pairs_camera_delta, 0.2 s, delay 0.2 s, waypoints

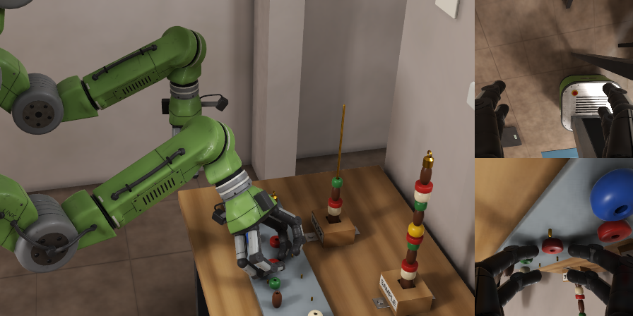R 80 185 1221, 53 85 9, 59 -43 68, 34, tips 18 -25 131, 18 25 131, -18 24 130, -18 -24 131. L -110 -10 1562, 0 84 54, 3 54 -84, 126, tips 18 74 147, 18 -74 147, -18 -74 147, -18 74 147. Base. Camera 843, 0 -84 -54

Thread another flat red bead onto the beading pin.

R: position x=+0 y=+3 z=+2 rotation rx=-0.1 ry=-0.5 rz=-0.3 grip=+1 thumb thumb_x=+0 thumb_y=+0 thumb_z=+0 index index_x=+0 index_y=-1 index_z=+0 middle middle_x=+0 middle_y=+0 middle_z=+0 ring ring_x=+0 ring_y=+0 ring_z=+0 | L: position x=+0 y=+0 z=+1 index index_x=+0 index_y=+0 index_z=+0 middle middle_x=+0 middle_y=+0 middle_z=+0 | base forward=+0 left=+0 turn_left=+0.0
